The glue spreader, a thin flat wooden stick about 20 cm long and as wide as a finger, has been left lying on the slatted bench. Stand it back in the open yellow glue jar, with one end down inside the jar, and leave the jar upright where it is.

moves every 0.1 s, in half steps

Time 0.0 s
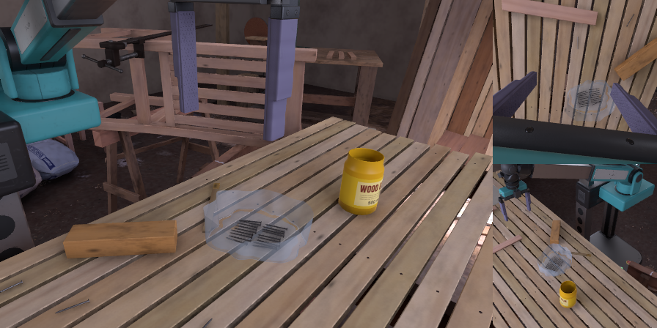C526 R495533349500600500425500567128e479471367

hold
R496504520500496500500
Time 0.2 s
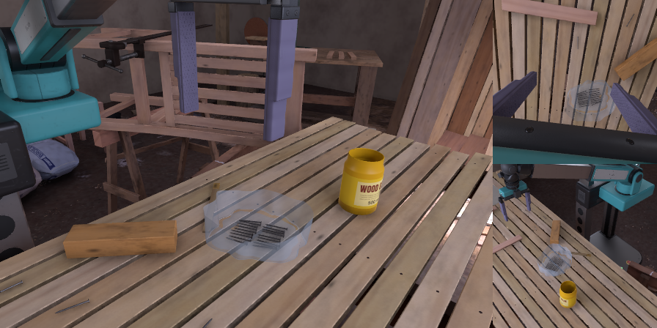C526 R495533350500600500425500566128e479471367

R491512548500490500500
R486522579500484500500
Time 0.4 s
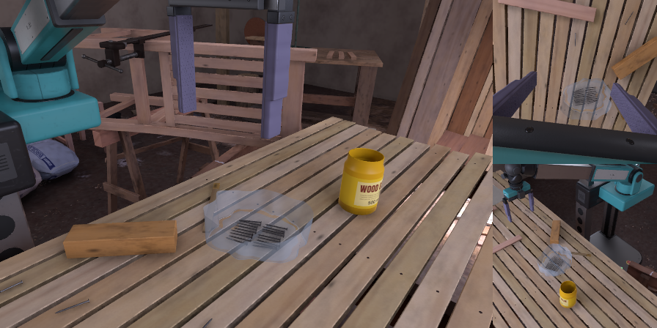C526 R494535356500600500422500563128e478472371

R481534597500480500500
R479546607500478500500
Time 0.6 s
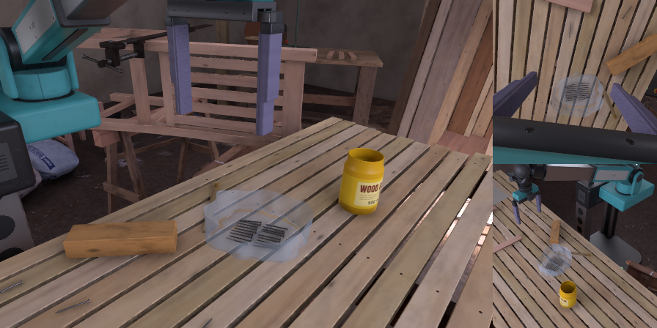C526 R492539367500600500418500557128e475475381

R479554607500478500500
R482558603500480500500
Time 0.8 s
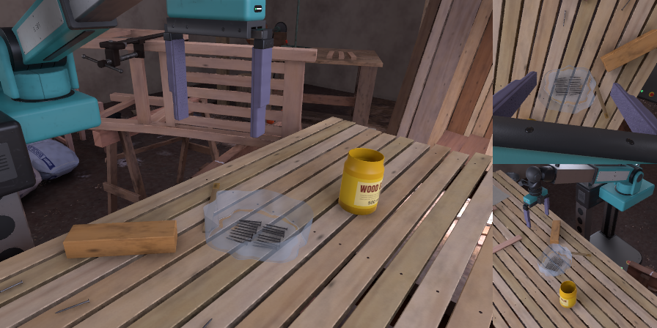C526 R489544378500600499413501550128e472481392

R482562599501480502500
R481566597503480501500
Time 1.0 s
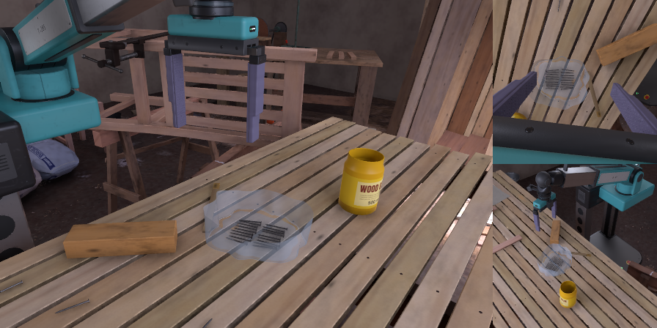C526 R488550385500600499411500545128e470487402

R482568594502480499468
R481572592502478499500
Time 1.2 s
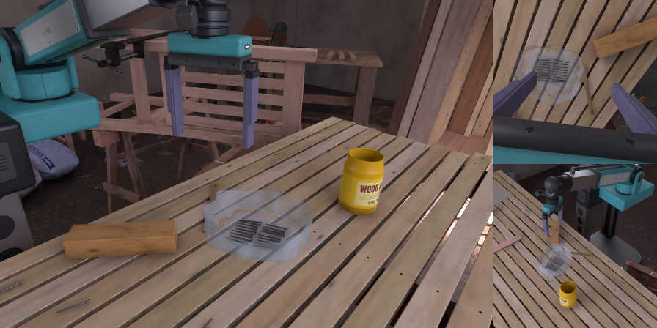C526 R485559398500600500407501537128e467493411

R483576592501478502460
R483578587501478502460
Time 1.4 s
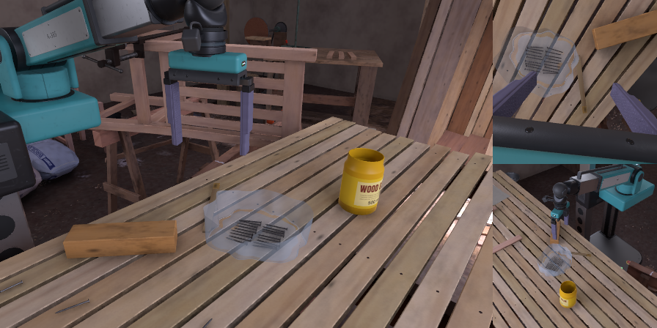C526 R483567407500600500404500529125e464501420

R485580586500476500460
R485578577502476499460
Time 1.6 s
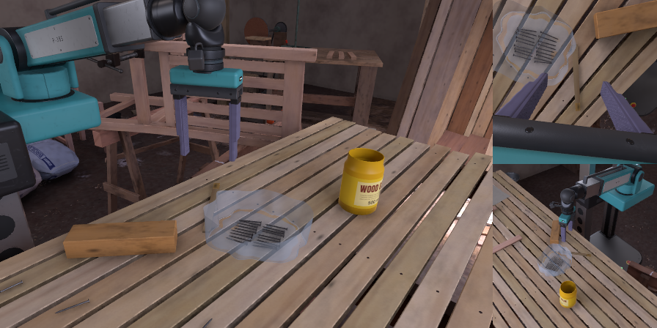C526 R482575416500600499402500520088e462508428

R487572568502476499460
R489560553500478500460
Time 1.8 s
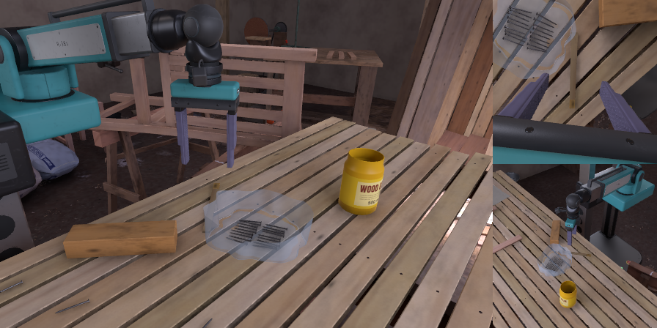C526 R480583423500600500401500512088e460515434

R492548541500480500460
R496530524500486500460
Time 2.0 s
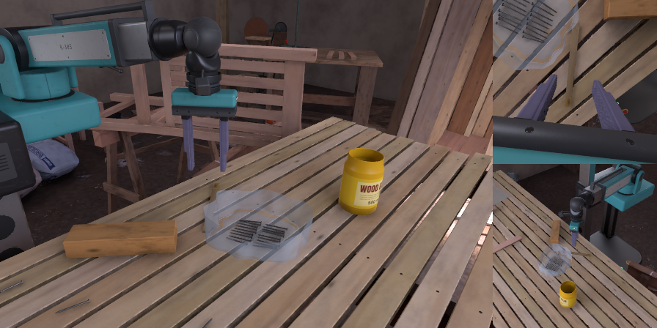C526 R479587427500600500400500505050e458519439

R498514510502494499471
hold
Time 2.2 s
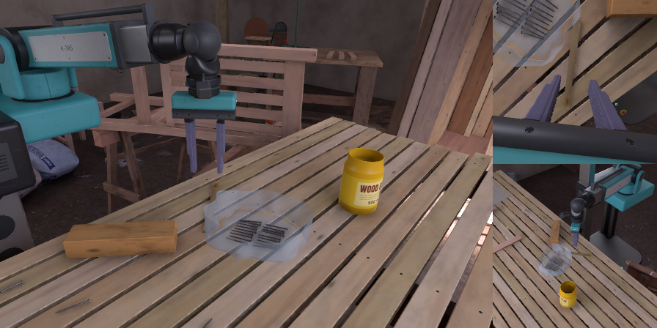C526 R479588427500600500400500504048e458521440

hold
hold
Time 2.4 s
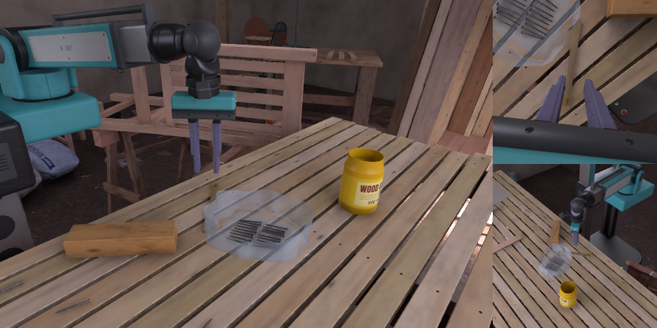C526 R479588427501600500400501504032e458521440

hold
R502528499
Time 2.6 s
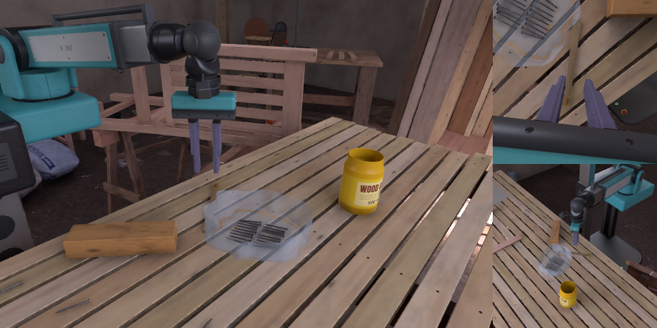C526 R479589427501600500400501504032e458521440

R502558499
R505580496499500503500
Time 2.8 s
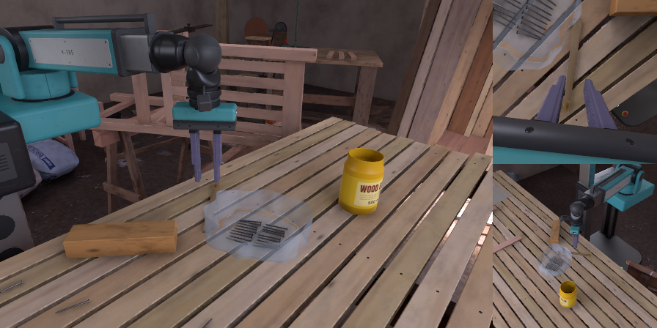C526 R480596427500600500400500504032e458526439

R508584488499498503500
R511570466
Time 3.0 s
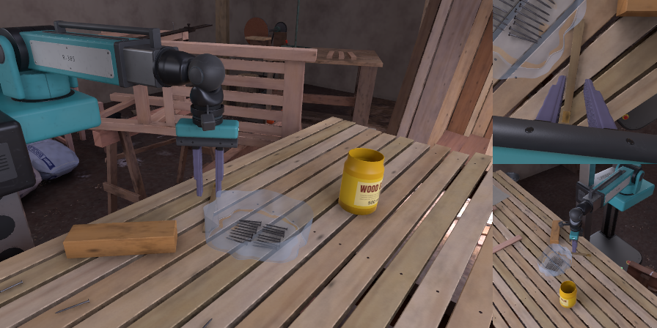C526 R480605425499600500400499503032e459533439

R509548447
R506526442
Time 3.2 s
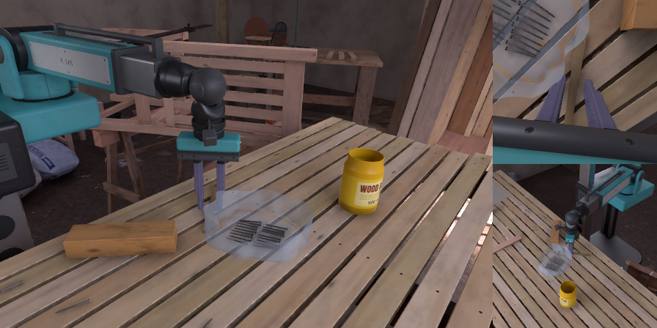C526 R481609419499600500400499503032e461538434

R503512448
R499504461
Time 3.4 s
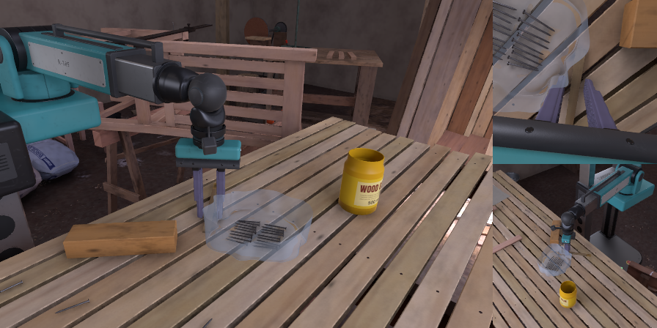C526 R482610414499600500400499503032e462539429

R499502474
R500500487
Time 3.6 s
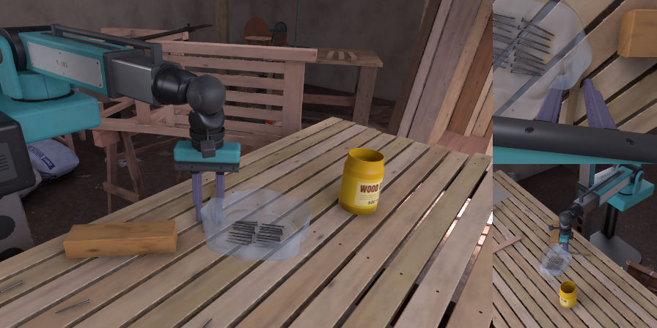C526 R482611411499600500400499503032e462539426

R500500496
hold
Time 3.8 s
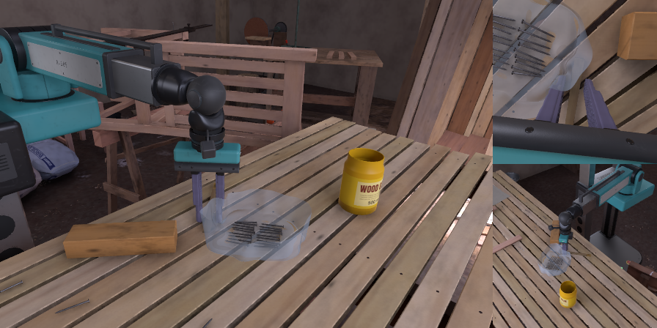C526 R481611411499600500400499503032e462539425

hold
hold
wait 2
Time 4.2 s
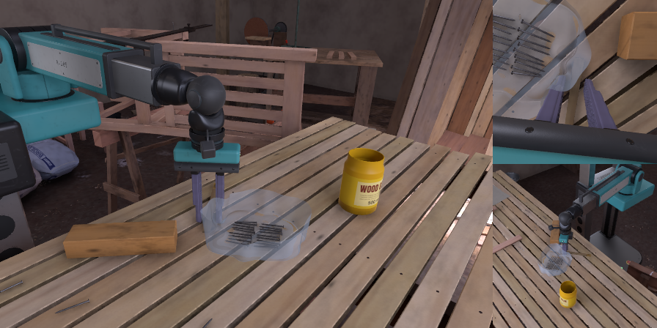C526 R481611411499600500400499503032e462539426

hold
hold
R500500500500500500468
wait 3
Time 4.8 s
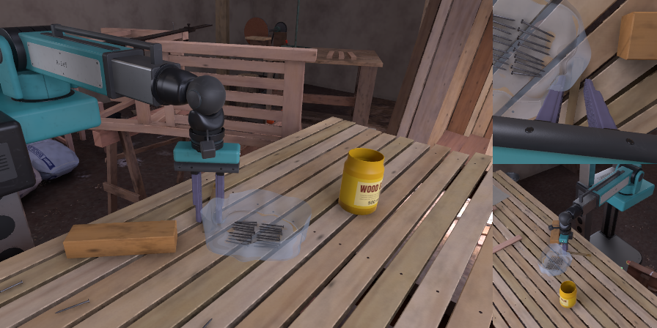C526 R481611411499600500400499503022e462539426

hold
hold
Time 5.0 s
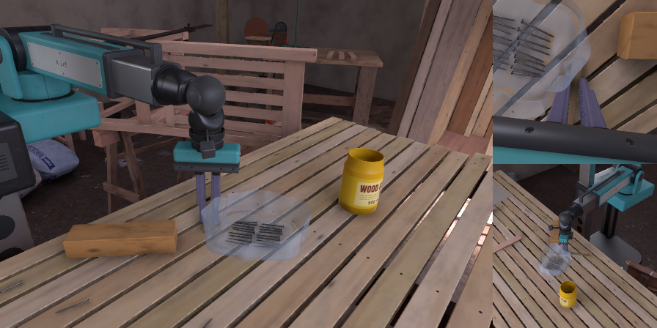C526 R481611411499600500400499503015e462539426

R501498502
R501484511
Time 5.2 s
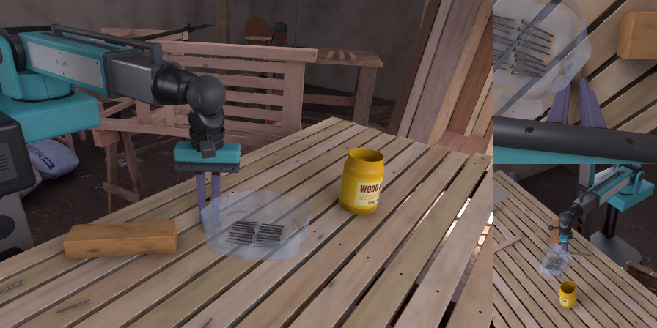C526 R482610411499600500400499503015e462539426

R500462524499500498500
R509434533497496497500
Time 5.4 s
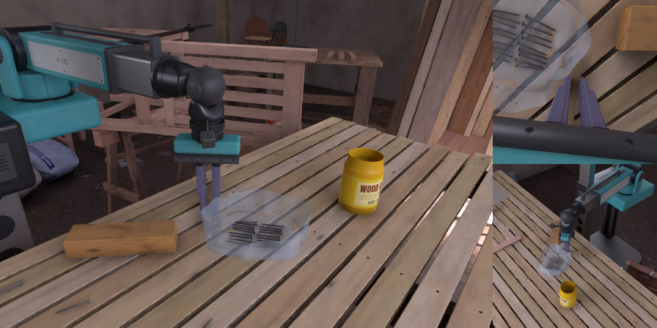C526 R482605414500600499400500503015e461536428

R520412533491490500500
R534400526483484501500
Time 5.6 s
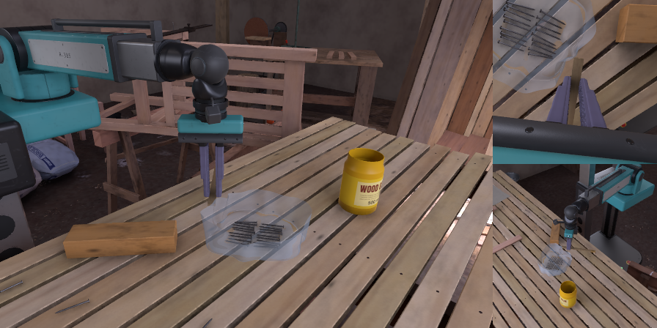C526 R484595418500600495400500498015e462529433

R547400516475480498500
R559402508470478496500
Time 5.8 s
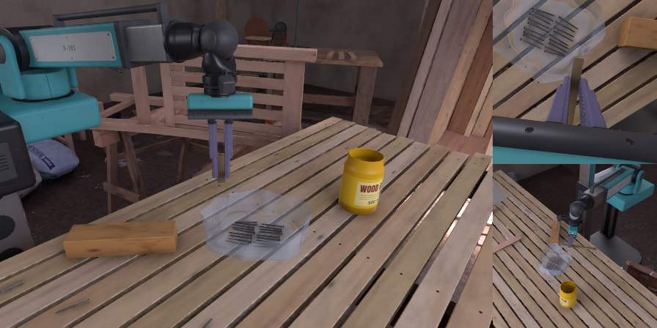C526 R489585419502599485400500491015e465520439

R567404502465476496500
R574408499464476494500
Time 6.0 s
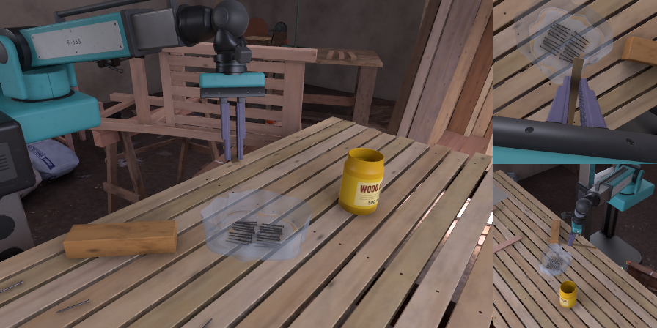C526 R497575419505596473402500482015e470513446

R581412498466476494500
R584414496470478492500
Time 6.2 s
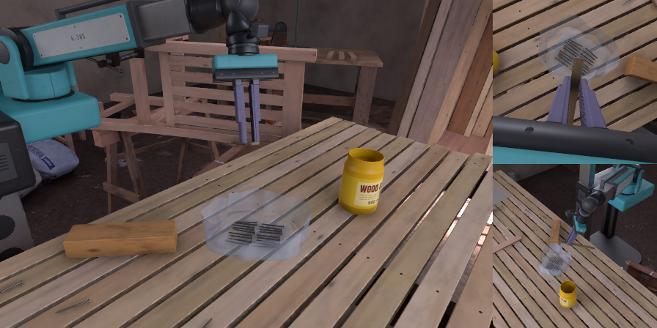C526 R505565419510592463404500474015e474507453

R589418496469478490500
R593420497468478488500
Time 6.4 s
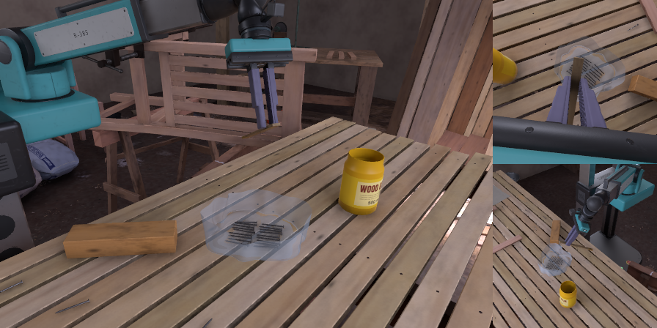C526 R515557419516587454406500466015e479502457

R598424497470478487500
R602428497472478487500
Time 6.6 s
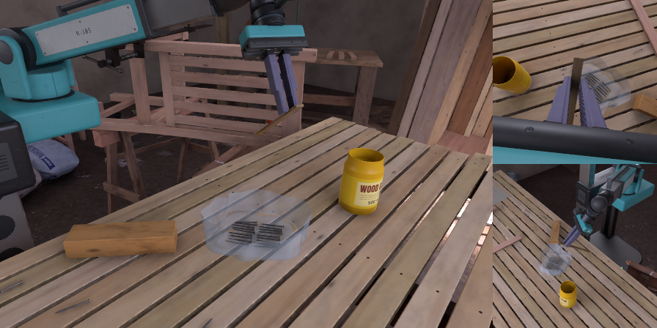C526 R525549418524581447409500459015e484499462

R604434496471478485500
R596444498473480484500
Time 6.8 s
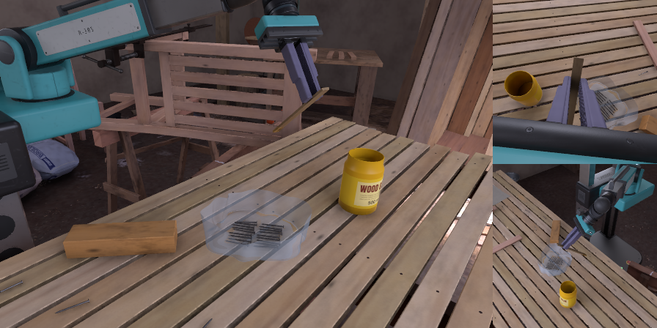C526 R536542418532574441412500452015e489497465

R583454499476482487500
R555472499485488491500
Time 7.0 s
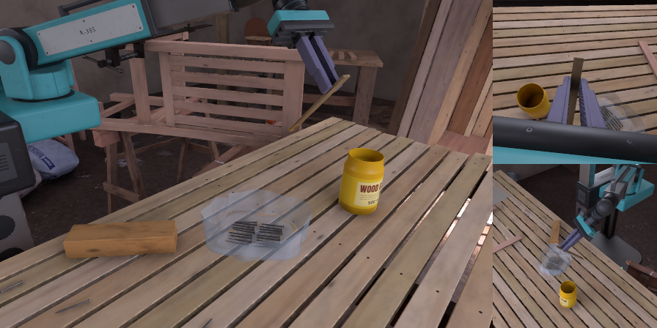C526 R544538418539568437415499447015e493497467

R524488500
R504498500499498498500
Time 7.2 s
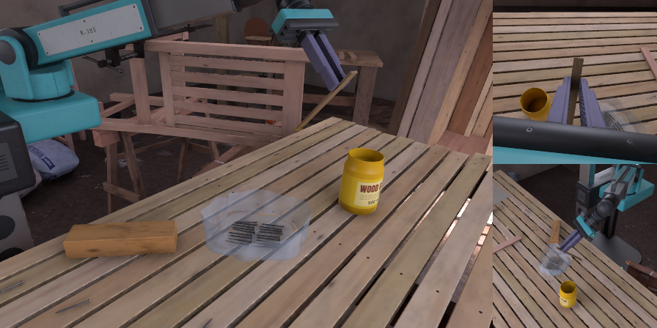C526 R545537418540567437416500446015e494497468

hold
hold
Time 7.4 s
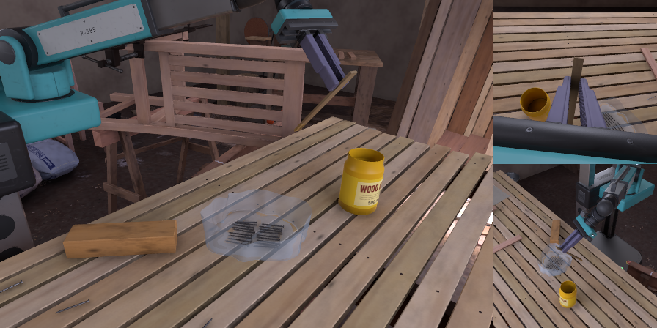C526 R545537418540566437416500446015e493497468

R530488499493494494500
R564476499483486488500
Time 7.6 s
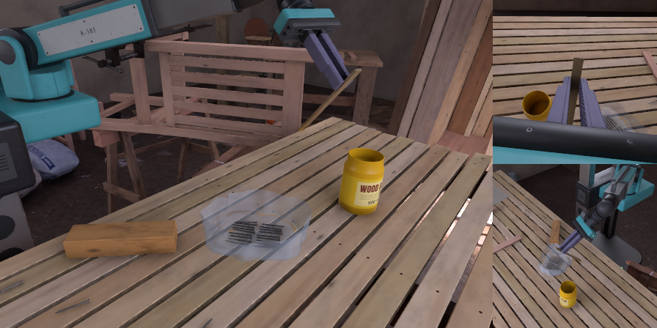C526 R549535418544563436418500443015e494497468

R590470500476480482500
R602470501473478479500
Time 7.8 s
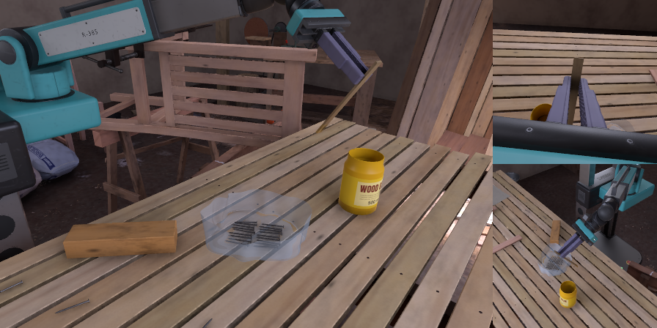C526 R559532418552554434422500438015e498499469

R607480503474478477500
R604500505477480478500
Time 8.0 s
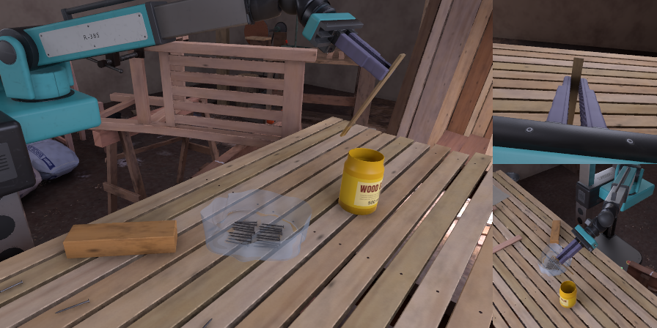C526 R570531418561544434427500432015e502503469

R577536504484486483500
R546572505490492489500
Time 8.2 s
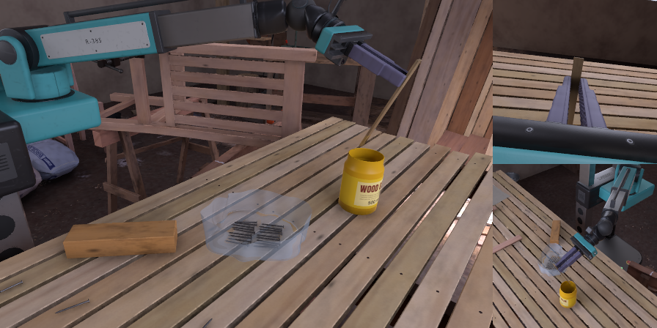C526 R578536419566537435430500429015e507510469

R515592509
R495596513
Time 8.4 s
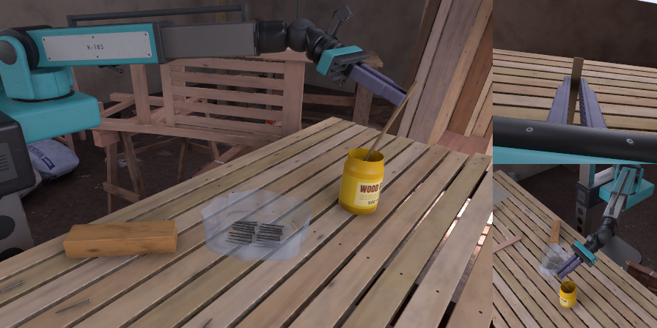C526 R579546420567535435430501428015e507520470

R487590515
R486582513
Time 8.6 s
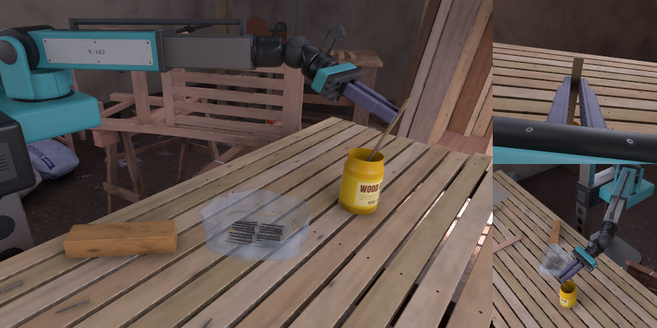C526 R577555421567535435430501428015e506529471

R489570510
R489560510
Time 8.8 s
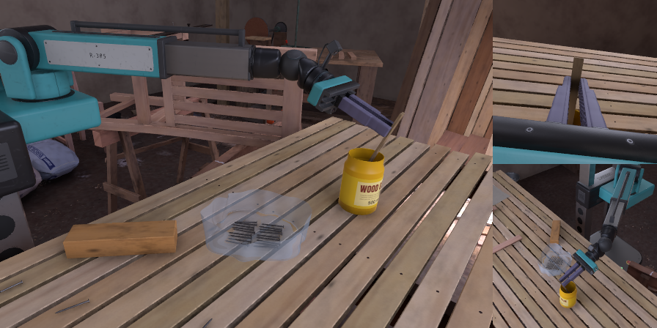C526 R576562422567535435430501428015e505535472

R491550509
R493542508
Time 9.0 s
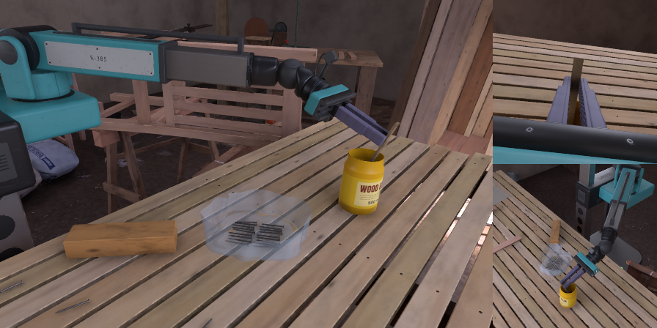C526 R575567423567536435430501428015e504540473

R495532504
R497522503
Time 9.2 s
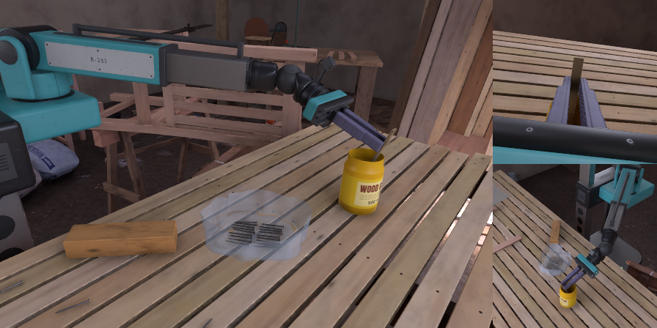C526 R575570424567536435430501428015e503543473

R499512503
R498504501
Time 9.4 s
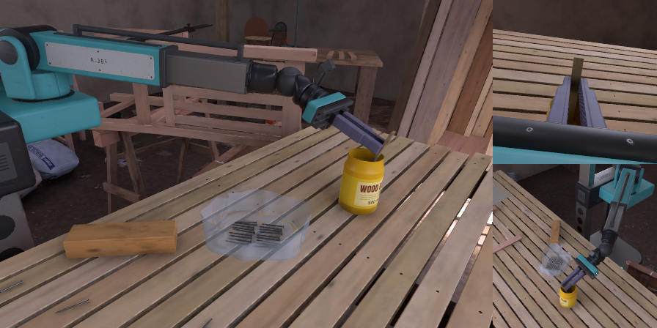C526 R575571424567536435430501428015e503544474

hold
hold
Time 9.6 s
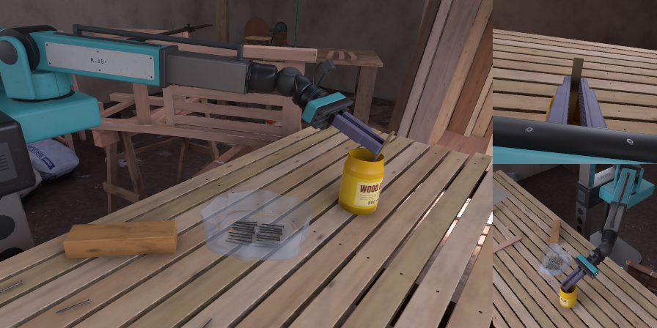C526 R574571424567536435430501428015e503544474

hold
R500500500500500500535
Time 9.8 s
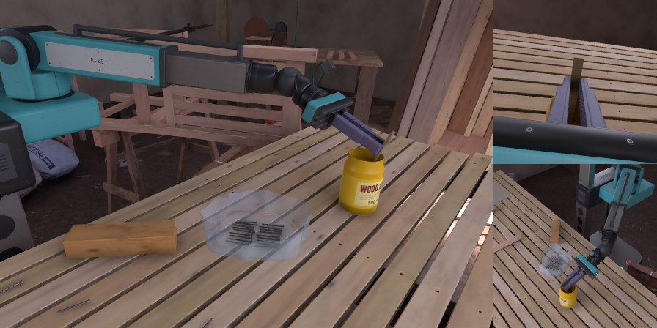C526 R574571424567536435430501428015e503544474

hold
hold
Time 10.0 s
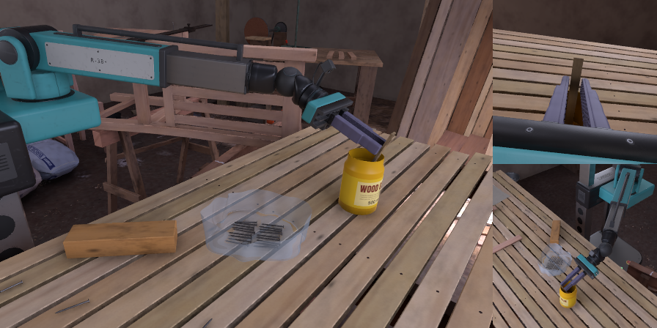C526 R574571424567536435430501428031e503544474

hold
hold
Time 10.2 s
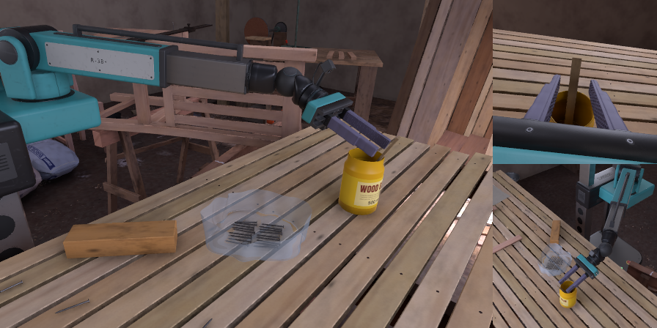C526 R574571424567536435430501428050e503544474

hold
R492492510
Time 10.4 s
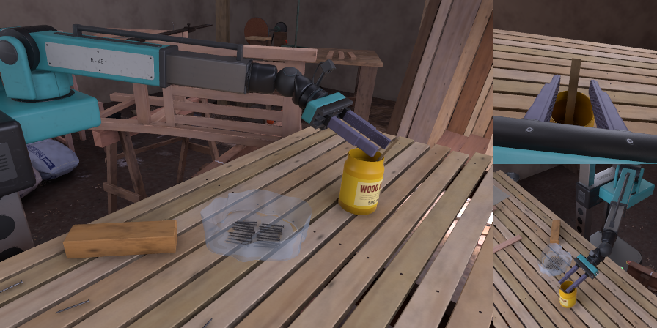C526 R574571424567536435430501428050e503544474

R473482528
R457466544
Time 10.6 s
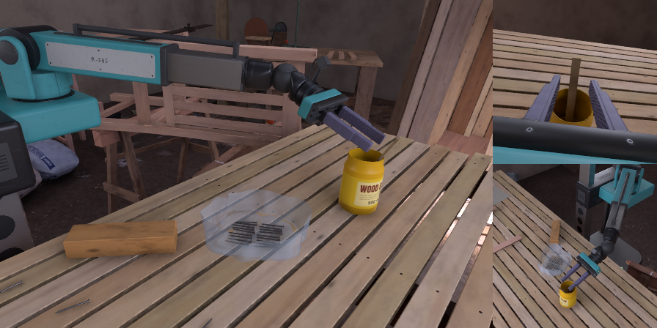C526 R571569427567536435430501428050e500543476

R447454553
R446444554
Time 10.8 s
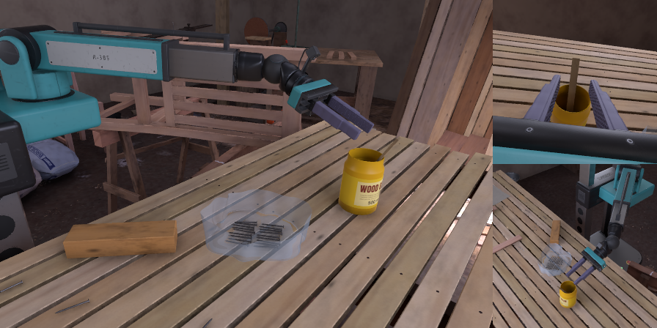C526 R565563433567536435430501428050e495539481

R448436550
R457438544
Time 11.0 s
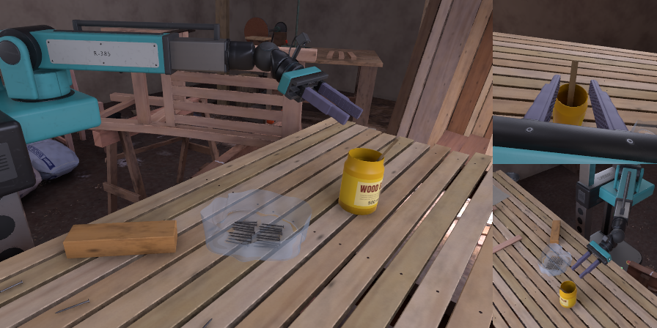C526 R560556438567536435430501428050e489533485

R466444536
R478460523
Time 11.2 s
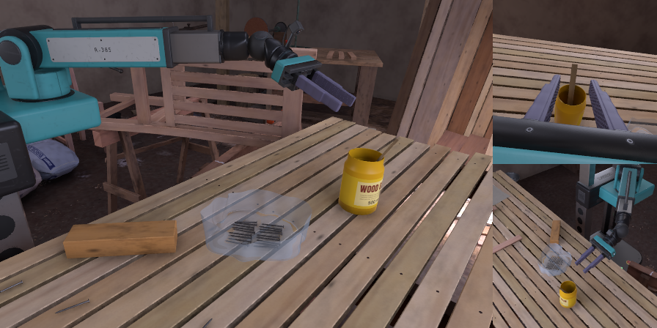C526 R556551442567536435430501428050e485528489

hold
hold
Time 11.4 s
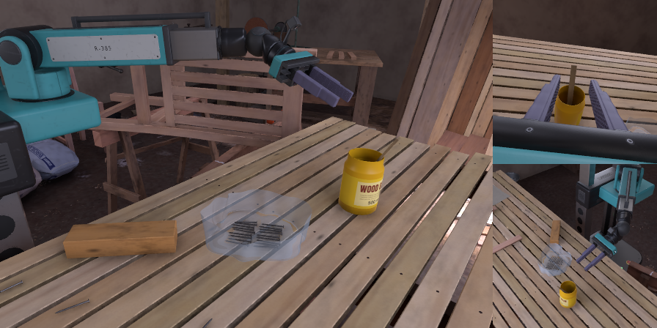C526 R556550442567536435430501428050e484526490

R502500499
hold
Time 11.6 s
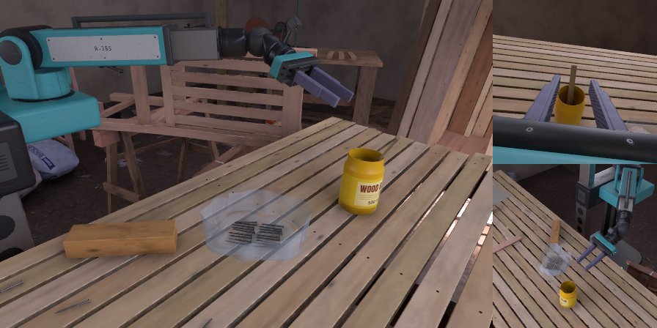C526 R556550442567536435430501428050e484526490

hold
hold
